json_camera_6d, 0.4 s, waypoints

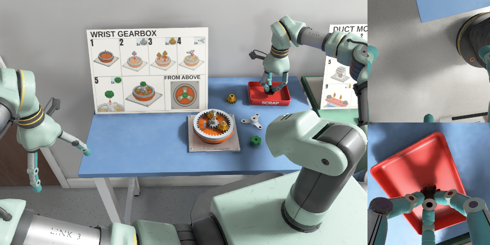R 331 -136 1155, 2 69 73, 86 -38 34, 16, tips 0 -16 146, 15 8 146, -13 7 146. L -333 96 775, 2 68 73, 95 -24 20, 142, tips 0 82 147, 71 -41 147, -71 -41 147. Camera 803, -1 -68 -73
{"right": {"position": [0.331, -0.136, 1.155], "rotation": [-0.513, -0.619, 0.595, 0.858, -0.384, 0.340], "gripper": 0.016, "thumb": [0.000, -0.016, 0.146], "index": [0.015, 0.008, 0.146], "middle": [-0.013, 0.007, 0.146]}, "left": {"position": [-0.333, 0.096, 0.775], "rotation": [-0.310, -0.689, 0.655, 0.951, -0.237, 0.200], "gripper": 0.142, "thumb": [0.000, 0.082, 0.147], "index": [0.071, -0.041, 0.147], "middle": [-0.071, -0.041, 0.147]}}

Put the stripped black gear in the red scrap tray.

{"right": {"position": [0.332, -0.125, 1.166], "rotation": [-0.512, -0.620, 0.595, 0.859, -0.384, 0.339], "gripper": 0.001, "thumb": [0.001, -0.008, 0.142], "index": [0.004, 0.002, 0.141], "middle": [-0.004, 0.002, 0.141]}, "left": {"position": [-0.333, 0.096, 0.775], "rotation": [-0.310, -0.689, 0.655, 0.950, -0.238, 0.200], "gripper": 0.142, "thumb": [0.000, 0.082, 0.147], "index": [0.071, -0.041, 0.147], "middle": [-0.071, -0.041, 0.147]}}
